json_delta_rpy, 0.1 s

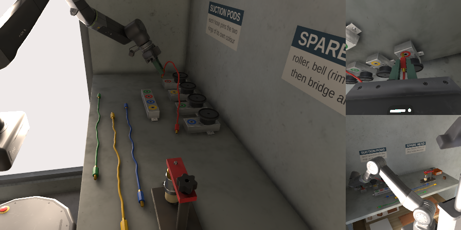R 743 296 83, 52 -22 -83, 38 93 0, 14. Base. Camera 497 -794 483, 24 83 -50, 97 -25 6

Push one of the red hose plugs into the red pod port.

{"arm": {"position": {"x": 6.3, "y": -0.5, "z": 1.6}, "rotation": {"roll": -0.9, "pitch": -2.5, "yaw": 2.3}, "grip": 0.00}}
